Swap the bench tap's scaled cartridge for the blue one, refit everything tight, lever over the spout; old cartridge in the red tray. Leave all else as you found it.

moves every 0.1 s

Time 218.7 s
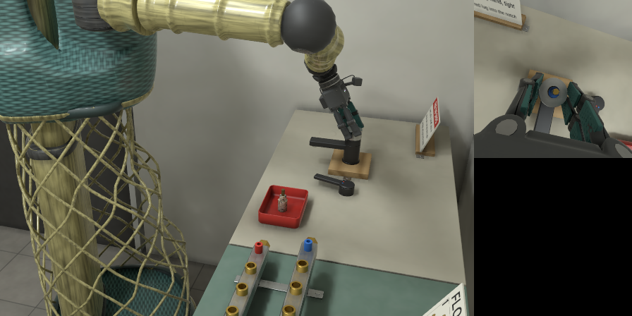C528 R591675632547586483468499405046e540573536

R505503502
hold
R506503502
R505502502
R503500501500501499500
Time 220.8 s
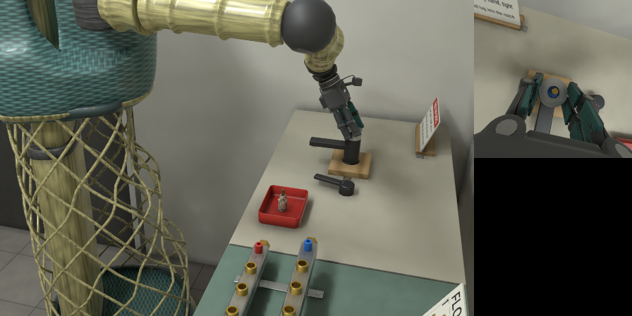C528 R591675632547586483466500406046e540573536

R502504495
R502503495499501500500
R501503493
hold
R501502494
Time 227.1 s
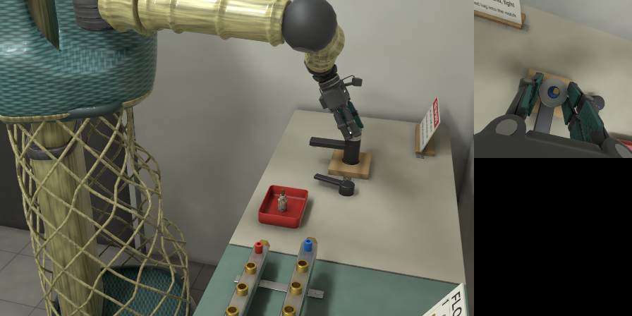C528 R591676632547587483468499405049e541572536

hold
R499499501
R495492502
R491484503
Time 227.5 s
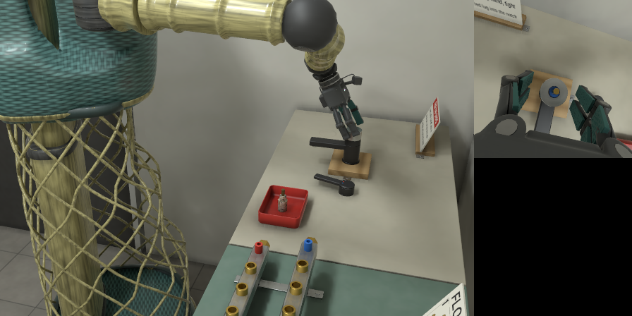C528 R591674632547587483468499405078e541571536

R485477501
R480476497500501500500
R478486483500502500500
R479499469500503500500
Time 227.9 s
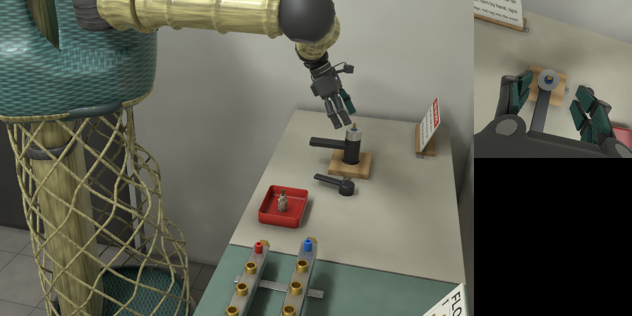C528 R584666631547586483467499406078e538566531

R481513460500503500500
R485522458500504500500
R489528458500504500500e481517469
R492530460500504500500
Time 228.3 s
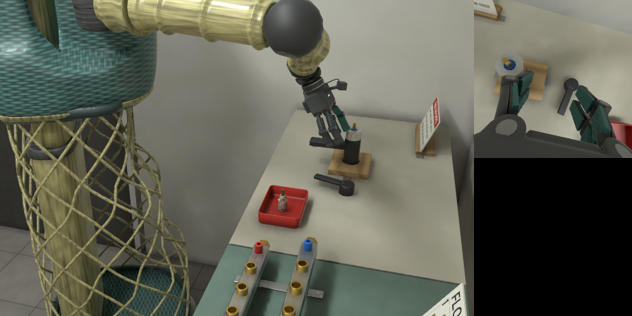C528 R576674612546586480461500408078e530570517

R495533462500504500500
R499532466500503500500
R502527476500502500500
R503519487
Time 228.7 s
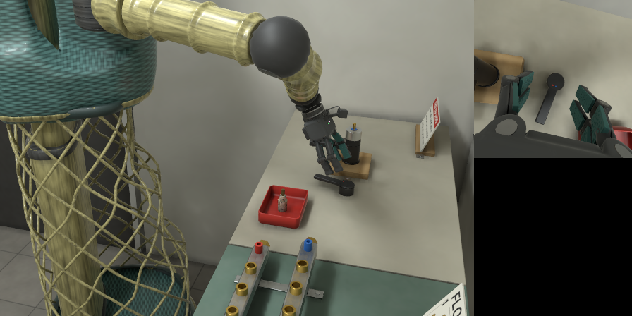C528 R575686598545586479458500409078e524576509

R502509495
R500503499
hold
hold
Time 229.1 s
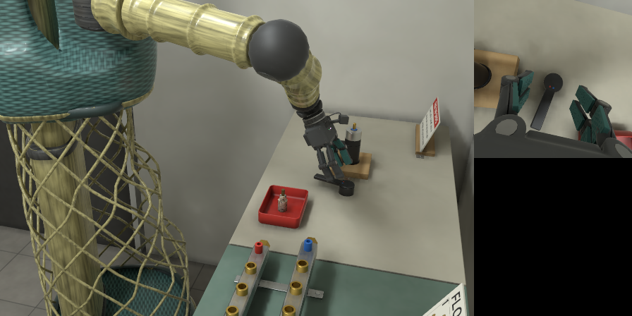C528 R576690596546586478457500410078e523578509

hold
R503506500500504500492
R506513499500507500500
R509518497500508500500
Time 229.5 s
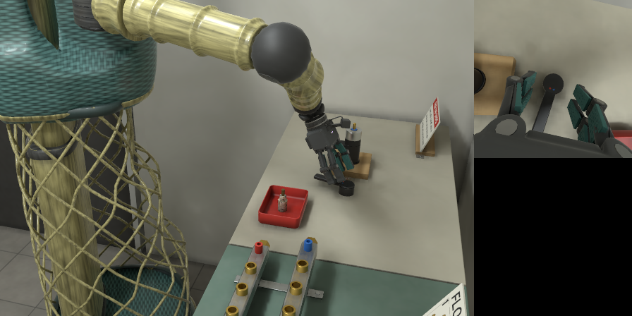C528 R578693596544586475451500413070e525579510

R511519496500508500500
R509517496
R506513497
R502507498
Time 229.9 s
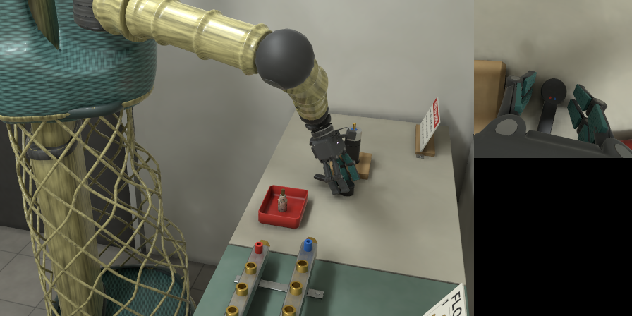C528 R581700594542587473446500416070e527583513

hold
hold
R500499500500500500460
R500500500500500500460
R500500501500500500460
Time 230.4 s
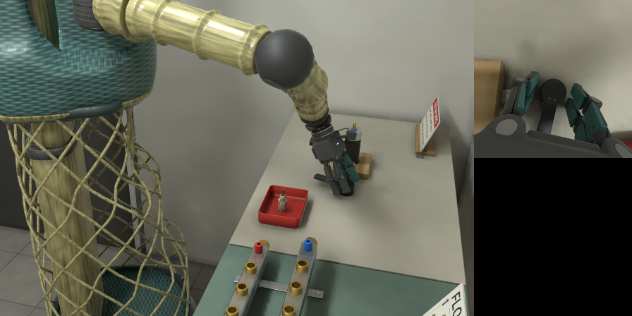C528 R582700594542587473446500416049e527583513

R500500501500500500460
R500500500500500499490
R500499500500500500490
R500499500500500500490
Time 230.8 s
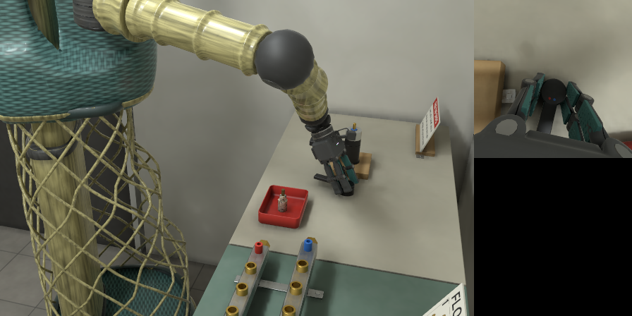C528 R582700594542586473446500416042e527584513

hold
hold
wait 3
R500490501
R501478503500499500500
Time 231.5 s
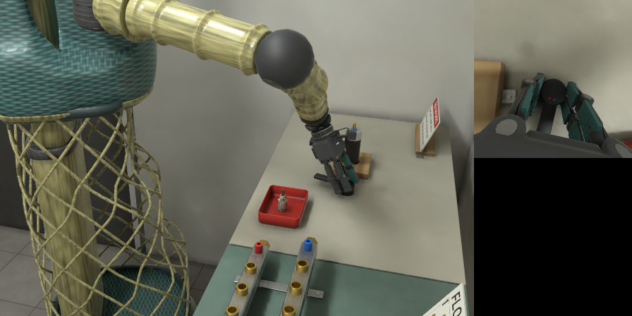C528 R582700594543586473446500416042e526583513

R502466510500497500500
R503458517500495500500e501480500
R505456524499494500500e503481504
R507459529499493501500
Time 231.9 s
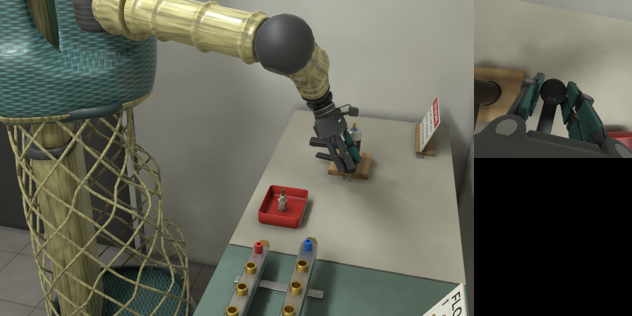C528 R583683600545586476452500412042e527575513

R509461533500493500500
R508464536500493500500
R508465538500492500500
R509468539500492500500
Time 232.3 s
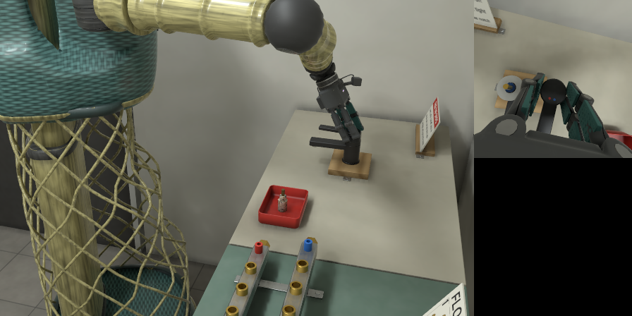C528 R587666615547586481462500407042e532566520

R509475539500494500500
R509482537500495500500
R507495528500496500500
R504506517
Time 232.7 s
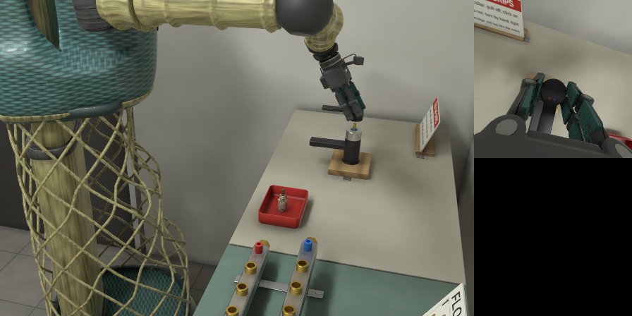C528 R591659630548586484470499405042e538562531

R501511507
R500511501
R500506500
R500501501500499500500
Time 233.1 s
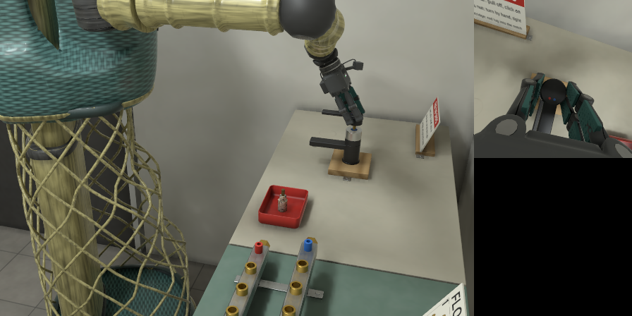C528 R591663632548586485470500405042e539564533

R499499501
hold
hold
hold
hold
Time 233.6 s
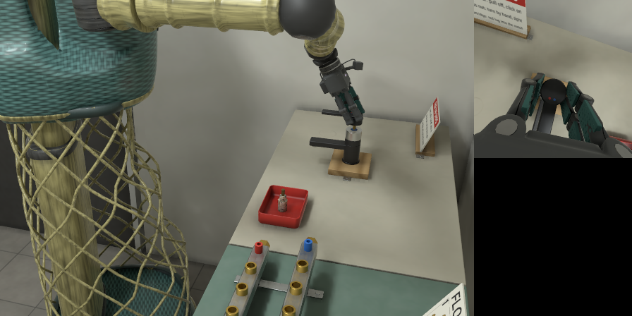C528 R591663632548586485471500404042e539564533

hold
R500500500
R500501500
R500503500
R500505501
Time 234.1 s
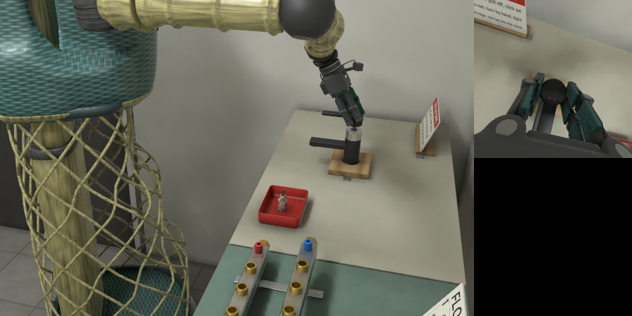C528 R591664632548586485471500404042e539565533

R499505501
R499505501
R499505500
R500506500
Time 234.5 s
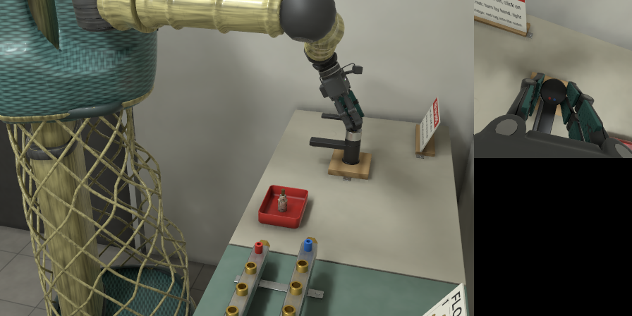C528 R591667632548586485471500404042e539566534

R500506500e500507498
R500505500
R500505500
R499499500
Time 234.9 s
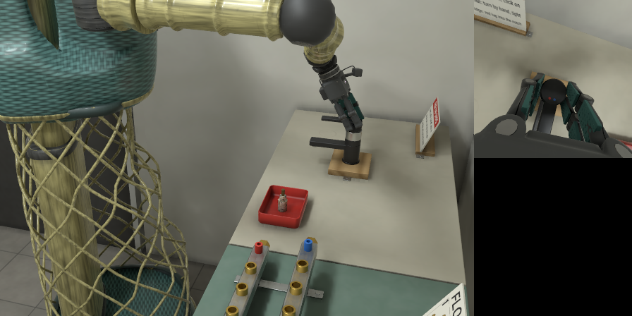C528 R591668632548586485471500404042e539568533

R500498500
hold
hold
hold
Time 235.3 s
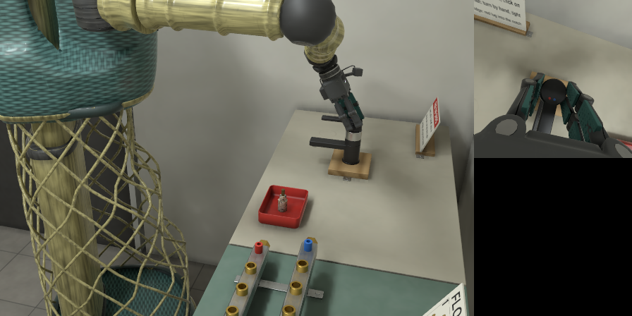C528 R591668632548586485471500404042e539568533

hold
R500503500
R500507500
R500510500
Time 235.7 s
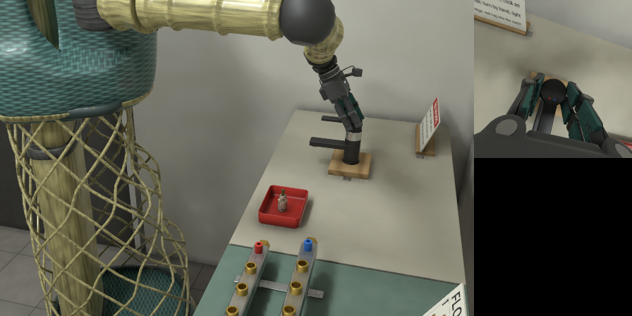C528 R591668632549586485471500404042e539568533

R501514500
R501515500
R502516500
hold
hold
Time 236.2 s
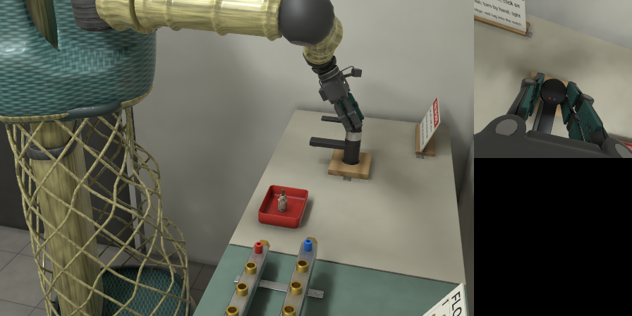C528 R591669632549586485471500404042e539568534

R501511500
R501505500
R500501500
R500497500
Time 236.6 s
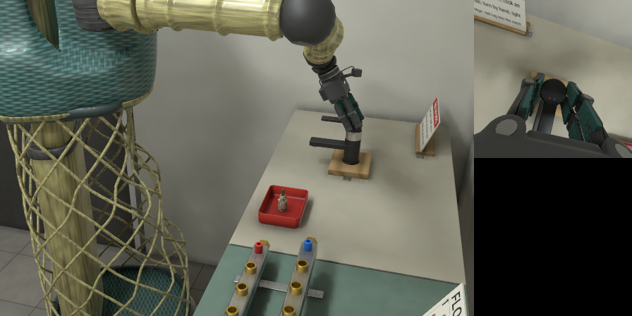C528 R591669632549586485471500404042e539568534

R500496501
hold
R500496501500500500500
hold
R500497501500500500538
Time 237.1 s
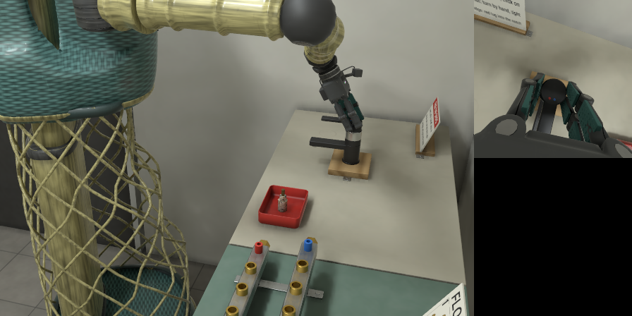C528 R591669632548586485471500404042e539568533

hold
R500499501
hold
R499500500
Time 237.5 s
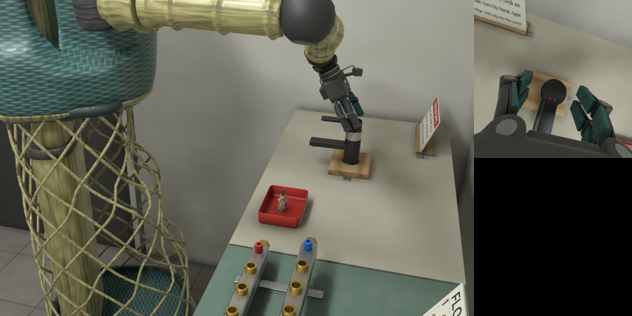C528 R591668632548586485471500404080e539568534

R496492501
R491482503
R487472504
R484466505
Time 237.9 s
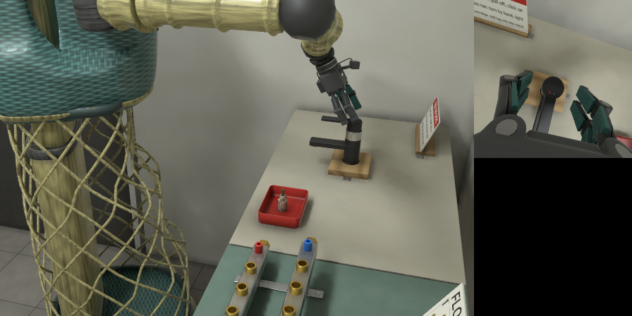C528 R589663633548586485471500404080e538564532

R483463506
R484465505e496484496
R488472504
R491481503
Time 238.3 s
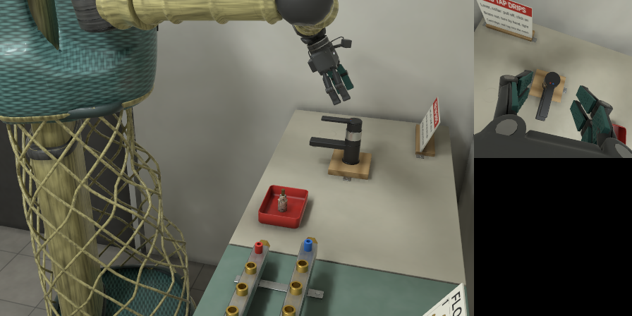C528 R581647635548586485471500404080e537556531

R496489502
hold
hold
hold
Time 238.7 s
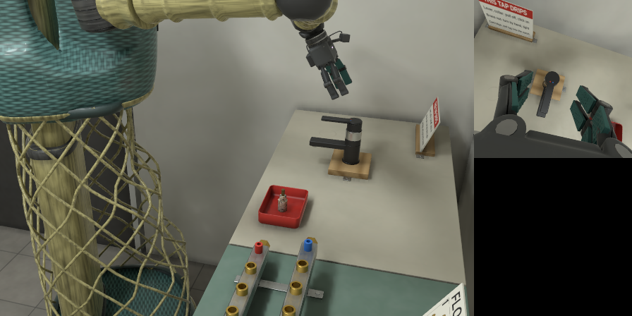C528 R580644635548586485471500404080e537555531

hold
hold
hold
hold
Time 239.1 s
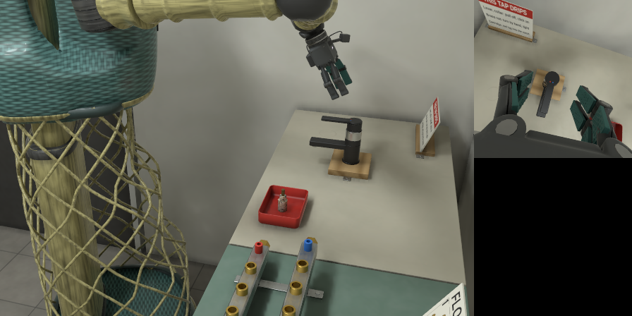C528 R580644635548586485471500404080e537555531

hold
hold
hold
hold
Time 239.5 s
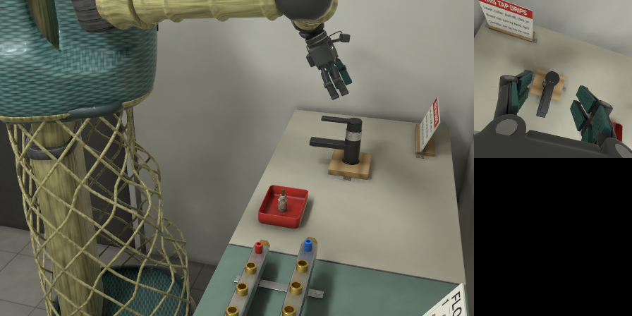C528 R580644635548586485471500404080e537555531

done
